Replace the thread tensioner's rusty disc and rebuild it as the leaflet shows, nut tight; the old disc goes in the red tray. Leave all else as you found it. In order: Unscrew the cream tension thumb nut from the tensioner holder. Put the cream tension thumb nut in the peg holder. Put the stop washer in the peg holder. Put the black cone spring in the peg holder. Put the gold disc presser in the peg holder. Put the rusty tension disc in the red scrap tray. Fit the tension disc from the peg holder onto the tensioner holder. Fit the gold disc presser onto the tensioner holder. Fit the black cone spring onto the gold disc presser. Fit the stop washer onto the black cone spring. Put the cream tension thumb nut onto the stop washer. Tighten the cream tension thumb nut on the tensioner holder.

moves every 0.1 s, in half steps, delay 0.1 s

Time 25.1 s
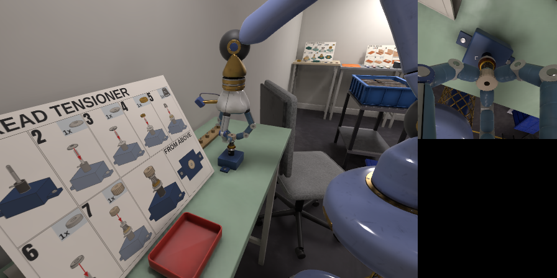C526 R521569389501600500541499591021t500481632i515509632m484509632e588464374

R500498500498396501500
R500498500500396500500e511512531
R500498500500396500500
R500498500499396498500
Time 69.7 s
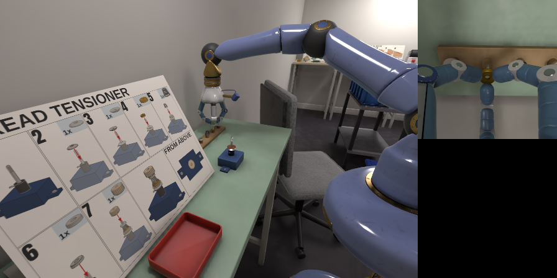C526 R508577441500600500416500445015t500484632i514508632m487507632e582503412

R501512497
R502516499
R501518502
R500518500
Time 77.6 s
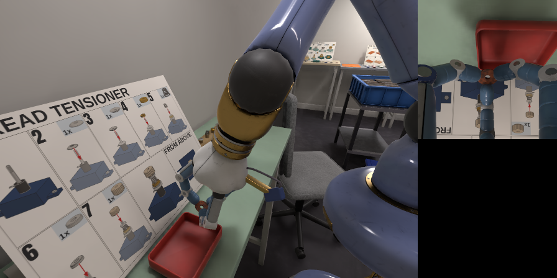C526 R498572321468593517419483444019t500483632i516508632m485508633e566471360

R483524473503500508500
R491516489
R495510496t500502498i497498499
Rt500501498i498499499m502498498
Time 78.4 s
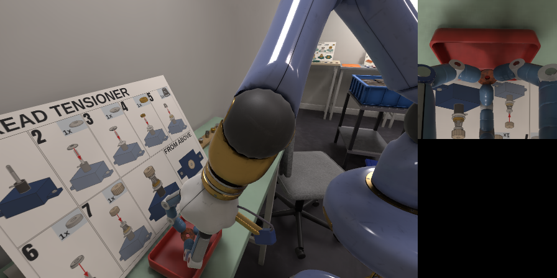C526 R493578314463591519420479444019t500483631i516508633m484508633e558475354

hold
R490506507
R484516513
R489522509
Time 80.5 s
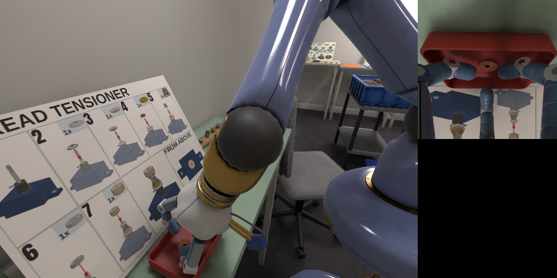C526 R491583316463591519420479443032t500476632i521511633m479512633e556477354

R505452511498500497500
R509444525497500495500
R520444549497500495500
R527448571497500492500
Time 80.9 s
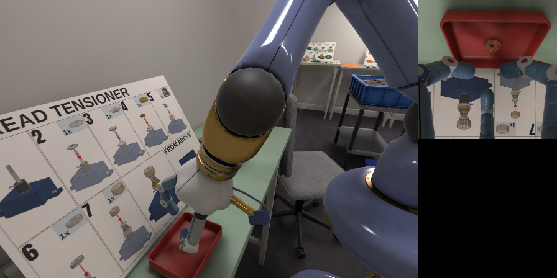C526 R492572318464592518420480444035t500475632i522512633m478512633e562473357

R531458585496500491500e568472546
R531468592496500491500e567478547
R532474596497500492500e563482542
R530478597497500492500e561488542
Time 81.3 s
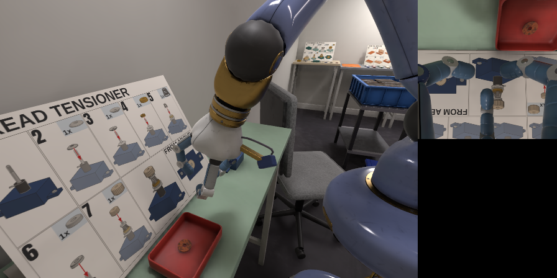C526 R499563336469594515419482444035t500475632i522512633m478512633e578465367

R528484598496500491500e553496542
R526488598496502491500e547504543
R524490599497502492500e541508545
R523492602497500492500e537512545
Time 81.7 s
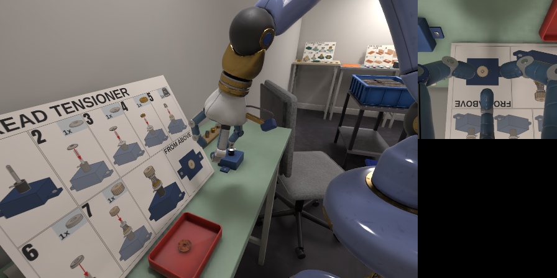C526 R507559360475596512418486445035t500475632i522512633m478512633e593465379

R521494601496500491500e532518546
R518496601497500492500e527522545
R517500599497500492500e521524543
R515502600499502491500e516528542
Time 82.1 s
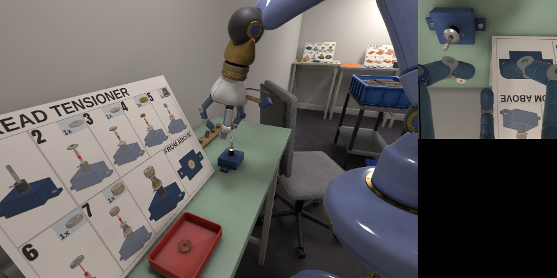C526 R511557380480598509418488445035t500475632i522512633m478512633e598468387

R512504602499502491500
R510506603497500492500
R509508602497500492500
R506512601497500492500
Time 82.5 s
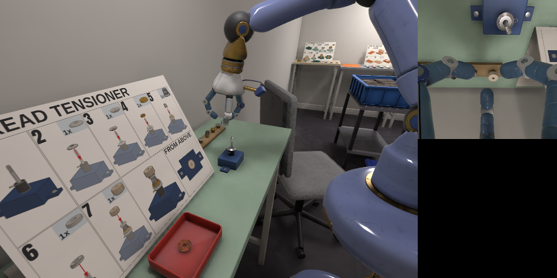C526 R515558403486599507417492445035t500475632i522512633m478512633e601475396

R503516600498500494500e488544541
R501518600500502493500e483548540
R496522600499502491500
R492528598497500492500
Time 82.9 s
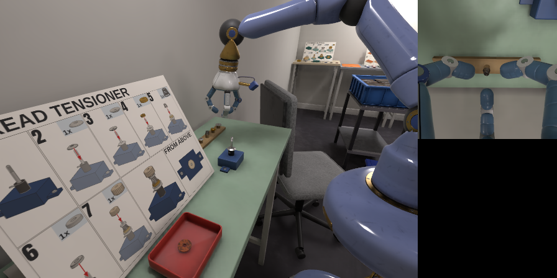C526 R516561425492600504416495445035t500475632i522512633m478512633e599485406

R492538594498500494500
R489546586500500493500
R487556564501500494500
R488562541501500494500
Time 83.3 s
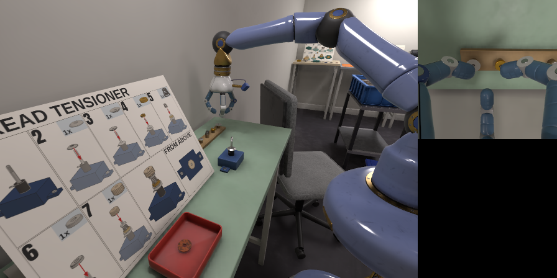C526 R515570446498600500416498445035t500475632i522512633m478512633e589499412

R494550520e482540512
R496536505e498522508
R497522499
R496512498
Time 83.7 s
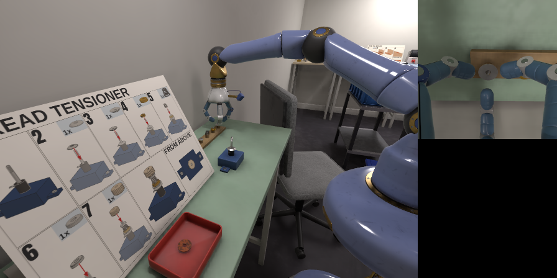C526 R514581452501600499416500445035t500475632i522512633m478512633e584508414

R499504498
hold
hold
hold
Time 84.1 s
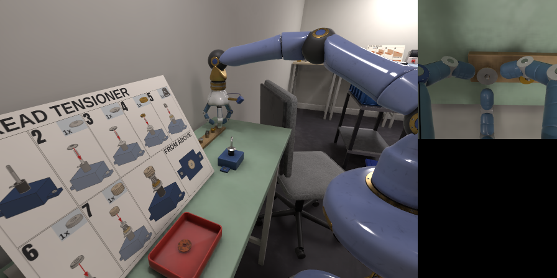C526 R514583452501600500416501445035t500475632i522512633m478512633e584508414

R500500500t500504500i497499500m503499499
R502502499t500510500i492496500m508496499
Rt500511500i489494500m511494500
Rt500501499i498499498m503499498
Rt500501498i497498497m503498497
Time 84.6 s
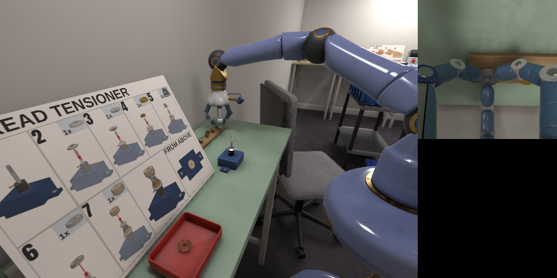C526 R514583452501600500416501445020t500483633i516509634m484509633e585508414

hold
Rt500503499i496498498m504498498
Rm504498499
hold
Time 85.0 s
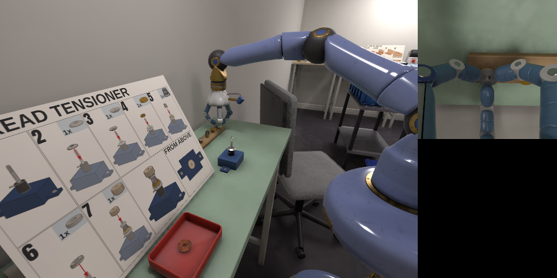C526 R514583452501600500416501445020t500482632i516509631m484509631e585508414

hold
R500492500m504498498
R500484500
R500480500
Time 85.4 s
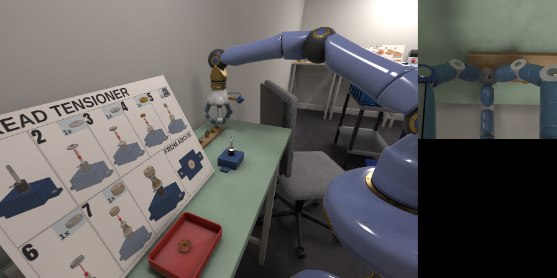C526 R514582452501600500416501445020t500482632i516509632m484509632e585507414

R499478498
R499474496
R501470490
R504464476
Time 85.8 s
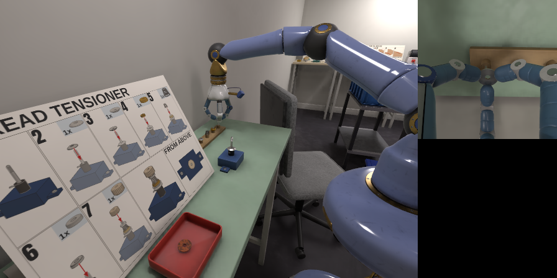C526 R514577451501600500416501445020t500482632i516509632m484509632e585505413

R506458458
R509456437
R510458417e531450482
R511462407e532450479
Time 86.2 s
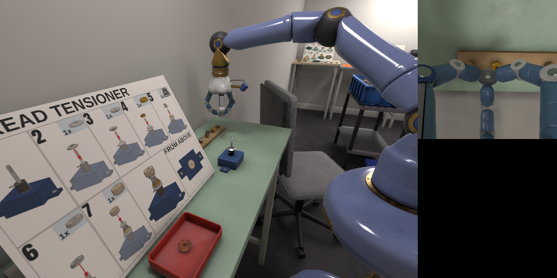C526 R516566437500600501416501445020t500482632i516509632m484509632e591493409

R512468401497500499500e527450475
R511476400e522454471
R511480400e518458469
R513484399e514462470
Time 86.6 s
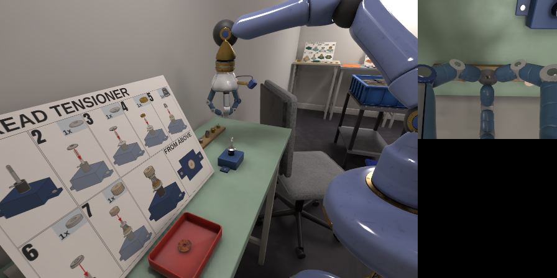C526 R518561418500600501416501445020t500482632i516509632m484509632e595485404

R513490399e511464469
R512496404e506470472
R509502415e502478477
R505508442
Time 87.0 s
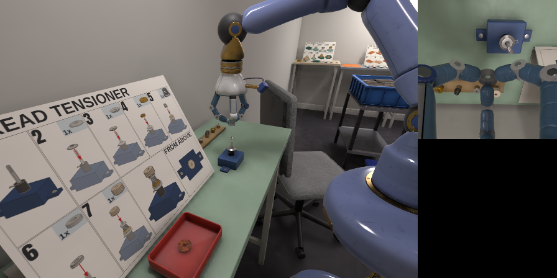C526 R520559396500600501416501445020t500482632i516509632m484509632e598476397

R504510466
R502510484
R501508494
hold
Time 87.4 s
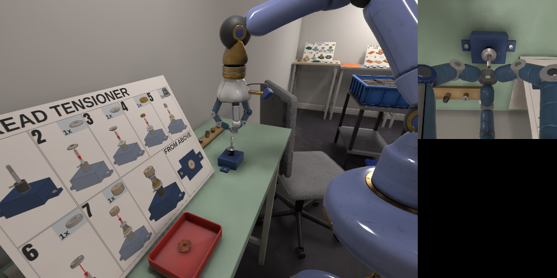C526 R521562389500600500416500445020t500482632i516509632m484509632e597474395

hold
Ri497498499m505498497
hold
R499500498
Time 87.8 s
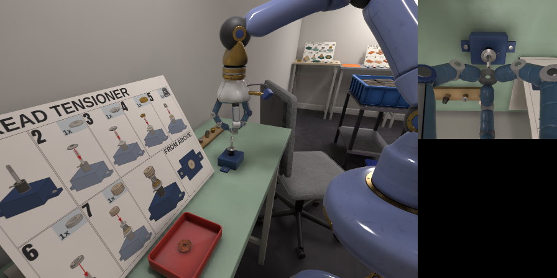C526 R521562389500600500416500445020t500482632i516509632m485509632e597474395

hold
R501502497
R502506499
R500510500
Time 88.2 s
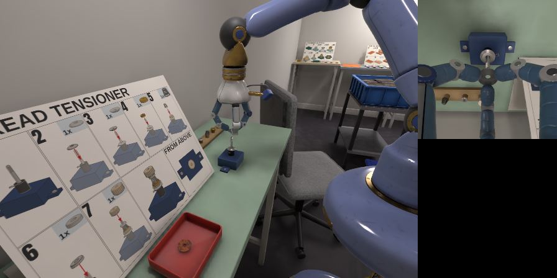C526 R521562389500600500416500445020t500482632i516509632m485509632e597474395

R500510500
R500510500
R500510500
R500510500
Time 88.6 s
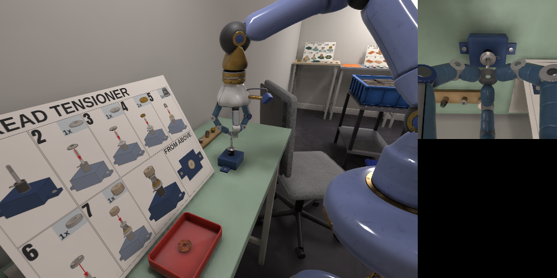C526 R521565389500600500416500445020t500482632i516509632m485509632e596475396

R500510500
R500510500
R500510500
R500510500
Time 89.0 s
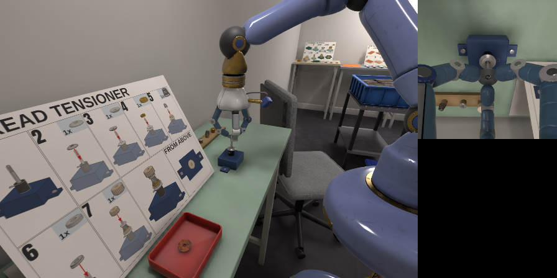C526 R521567389501600500416500445020t500482632i516509632m485509632e595476396

R500510500
R500510500
R500510500
R500510500
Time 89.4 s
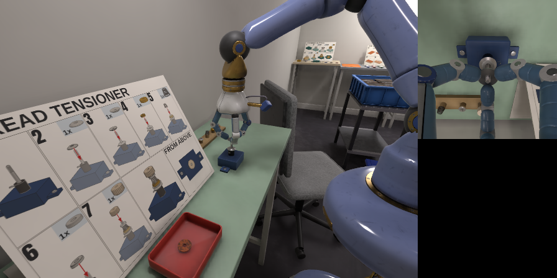C526 R521570389500600500416500445020t500482632i516509632m485509632e595476397

R500510500
R502512499
R502512499
R500510500
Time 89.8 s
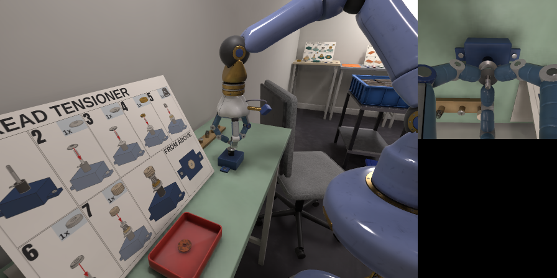C526 R521572389500600500416500445020t500482632i516509632m485509632e594477397

R500510500
R500510500
R500510500e500508507
R500508500
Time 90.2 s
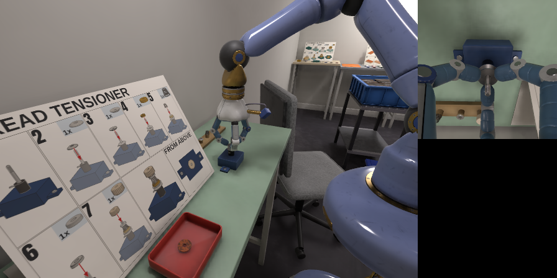C526 R521575389500600500416500445020t500482632i516509632m485509632e593478398

R500504500
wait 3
Rt500501500i498499499m502499499
Rt500501500i499500500m501500500
R500498500t500499500i501501500m499501500
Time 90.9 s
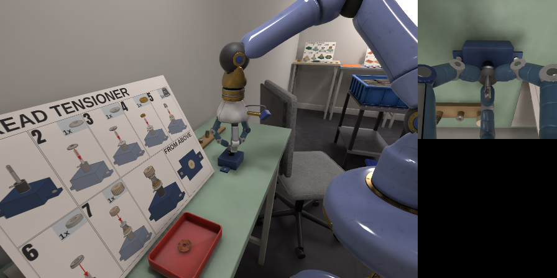C526 R521575389500600500416500445020t500482632i516509632m485509632e593479399

Rt500498500i502501500m498501500
Rt500497500i503501500m497501500
R500496500t500493500i505503500m494503500
R500482500
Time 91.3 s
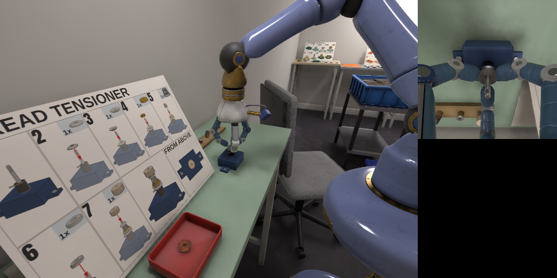C526 R521575389500600500416500445023t500481632i518510632m483510632e593479398

R500466500
R500454500m498501501
R499452503
R496462519
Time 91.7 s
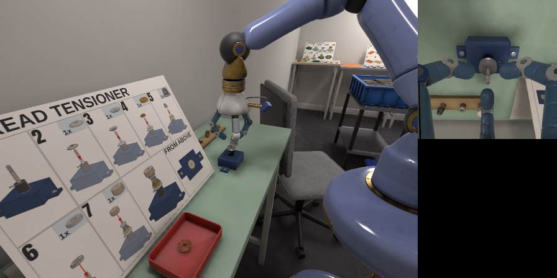C526 R521568389500600500416500445034t500475632i521512633m478512632e595476396

R490474543
R483486566e495524525
R477496586e489534534
R477506596e482538531
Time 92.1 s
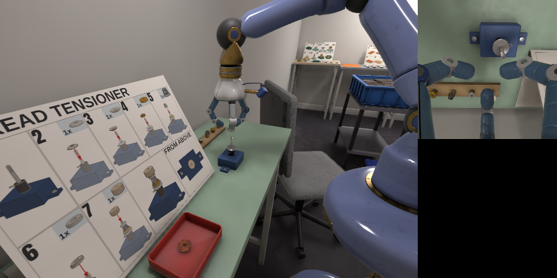C526 R518562398500600500416500445035t500475632i522512633m478513633e596478398

R475512597e478542529
R475518597e475546528
R476524595e473548527
R476532592e469552525
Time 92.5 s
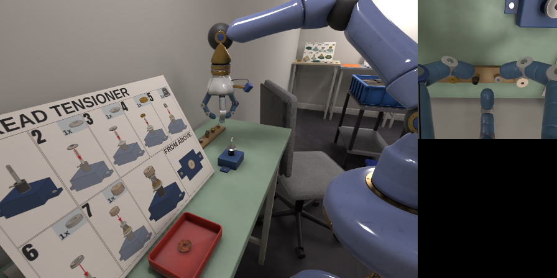C526 R513564419501600499416500445035t500475632i522512633m478513633e591488405

R477542586e465554520
R483552569e472552519
R488558544
R494550520
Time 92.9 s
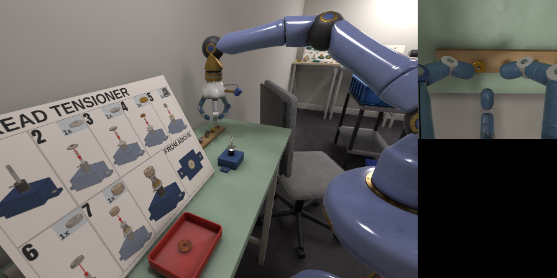C526 R509573438501600499416500445035t500475632i522512633m478513633e584500410

R497536507
R498522501
R500512500
R500506500
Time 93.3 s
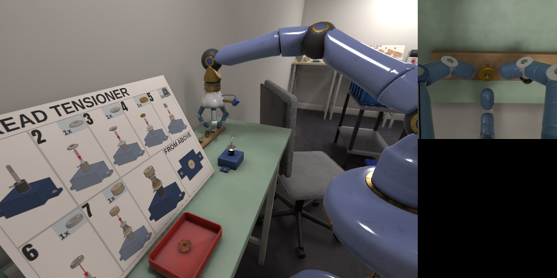C526 R508582441501600500416500445035t500475632i522512633m478513633e582505412

hold
hold
hold
Rt500506500i495497500m505497500
Rt500512500i490494500m510494500
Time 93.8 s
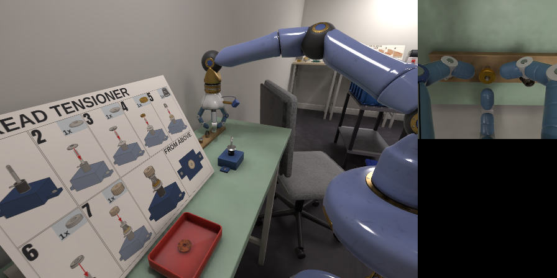C526 R508583441500600500416500445034t500475632i522512633m478513633e582505412

Rt500502500i498499499m502499499
Rt500502498i496498497m504498497
Rt500501500i497498500m503498500
Ri497498501
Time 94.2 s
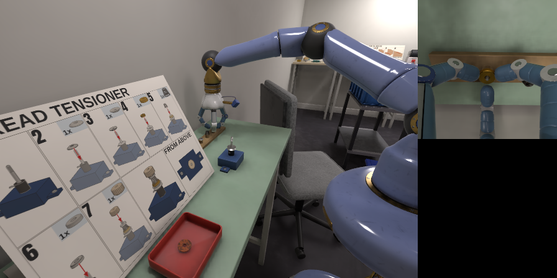C526 R508583441500600500416500445021t500481631i516509631m484509631e582505412

Rt500503501i497499501
Rt500504500i498499500m503499500
Rt500501499i498499499m503499498
Rt500502498i496497497m505497496
hold
Rm504498497
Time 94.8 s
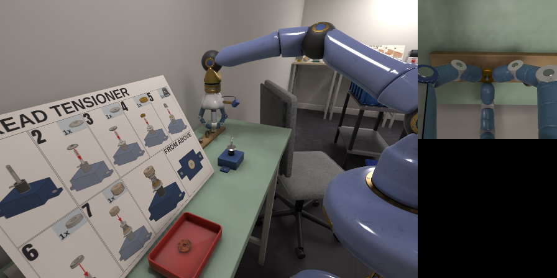C526 R508583441500600500416500445015t500484632i513508633m487508633e582505412

hold
hold
R502492499
R502484499
R500480500
